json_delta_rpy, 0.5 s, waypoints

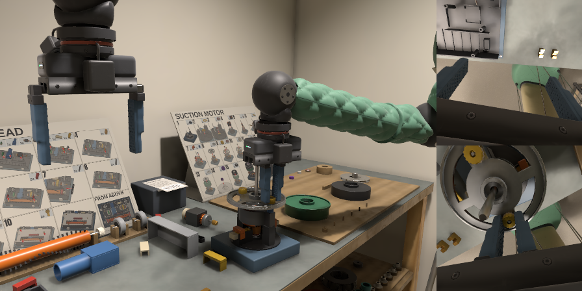R 487 34 962, 0 -1 -100, -20 -98 0, 17. L 456 407 1107, 0 0 -100, 0 -100 0, 110. Base. Camera -29 580 1204, 77 -61 -18, -62 -79 1

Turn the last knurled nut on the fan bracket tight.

{"right": {"position": {"x": -1.0, "y": -0.4, "z": 0.0}, "rotation": {"roll": -0.1, "pitch": -0.1, "yaw": -50.5}, "grip": 0.29}, "left": {"position": {"x": -0.4, "y": -0.3, "z": 0.1}}}
